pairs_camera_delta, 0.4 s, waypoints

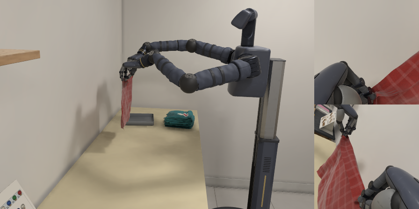R -156 -217 2004, -21 98 -1, -56 -13 -82, 0, tips 14 42 124, 22 47 124, 4 52 126, -13 47 122, -28 49 109. L -186 -148 1729, -43 84 32, 87 49 -11, 0, tips 12 -40 123, 21 -44 123, 3 -50 126, -13 -47 122, -28 -49 110. Base. Camera 726, 3 -97 -24

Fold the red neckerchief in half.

R: position x=-14 y=+31 z=+10 rotation rx=+0.1 ry=+0.7 rz=-0.1 grip=+1 thumb thumb_x=+5 thumb_y=+30 thumb_z=-15 index index_x=-2 index_y=-16 index_z=-7 middle middle_x=+1 middle_y=-11 middle_z=-5 ring ring_x=+0 ring_y=+0 ring_z=+0 little little_x=+0 little_y=+0 little_z=+0 | L: position x=-15 y=+31 z=+10 rotation rx=-0.1 ry=-0.1 rz=+0.5 thumb thumb_x=+6 thumb_y=-27 thumb_z=-13 index index_x=-2 index_y=+12 index_z=-6 middle middle_x=+2 middle_y=+10 middle_z=-5 ring ring_x=+0 ring_y=-1 ring_z=+0 little little_x=+0 little_y=+0 little_z=+0 | base forward=+0 left=+0 turn_left=+0.0
